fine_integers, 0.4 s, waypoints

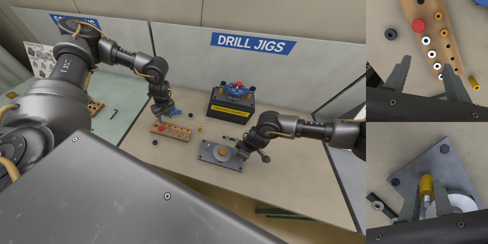R 470 -127 63, 0 0 -100, -98 20 0, 21. L 440 309 170, 0 0 -100, 89 -45 0, 51. Base. Head 27 54. Camera 116 33 711, 52 27 -81, 45 -89 0
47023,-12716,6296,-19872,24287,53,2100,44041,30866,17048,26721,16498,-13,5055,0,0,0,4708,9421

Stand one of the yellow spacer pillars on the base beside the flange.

46950,-12755,5678,-19865,24272,64,37,44019,30867,17056,26726,16504,-15,5055,0,1,2,4708,9421
